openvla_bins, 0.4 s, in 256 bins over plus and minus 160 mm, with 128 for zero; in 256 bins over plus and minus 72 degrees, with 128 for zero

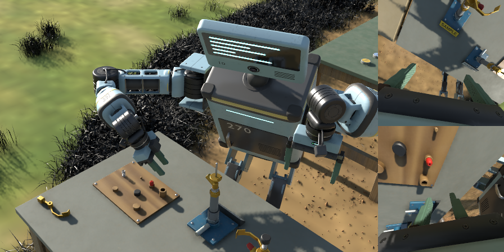R -91 140 1489, 52 69 50, 20 -67 71, 40. L 316 118 1132, -2 81 58, -90 -27 34, 110. Base. Camera 1914, 2 -81 -58

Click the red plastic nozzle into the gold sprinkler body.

95 147 152 115 119 107 83 128 128 128 128 128 128 255 128 128 128
